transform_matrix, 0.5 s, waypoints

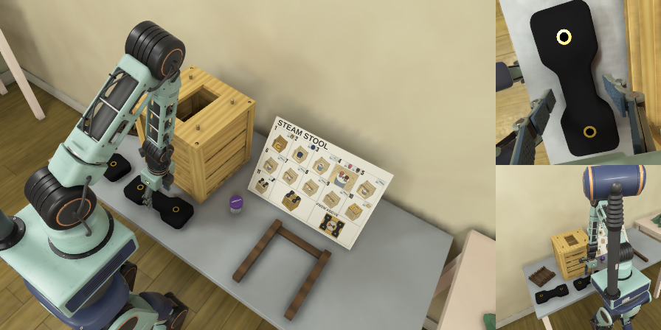R 320 70 61, 0 17 -98, 100 3 0, 81. Base. Camera -123 -533 1116, 55 32 -78, 56 -82 6
matrix: -0.031 1.000 -0.003 0.320 0.984 0.031 0.175 0.070 0.175 0.003 -0.985 0.061; gripper: 0.081
base: 0.000 0.000 0.000

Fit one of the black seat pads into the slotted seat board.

matrix: -0.025 1.000 -0.001 0.320 0.984 0.025 0.174 0.074 0.174 0.003 -0.985 0.031
